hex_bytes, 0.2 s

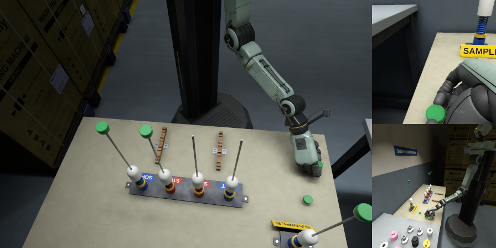R 440 875 367, 56 81 -17, -29 0 -96, 12, tips 23 34 128, 24 77 130, 8 52 86, -13 49 76. Base. Camera 888, -7 83 56, 100 8 0

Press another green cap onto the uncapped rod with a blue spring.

8608167277EC7E4815FFF8048297F88047DC7FF8008037D38008017DF800800800
